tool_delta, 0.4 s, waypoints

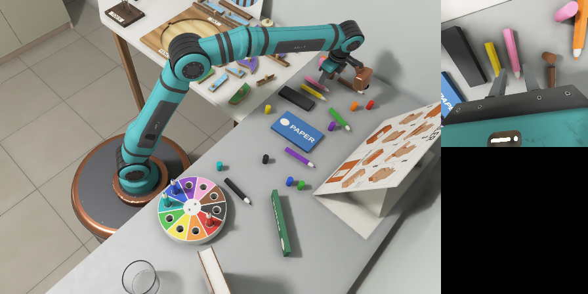R 409 968 950, -9 99 10, 70 -1 72, 34. Base. Camera 1027, -1 84 54, 100 1 0

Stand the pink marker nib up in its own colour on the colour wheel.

R493501543500500500500 B500500500
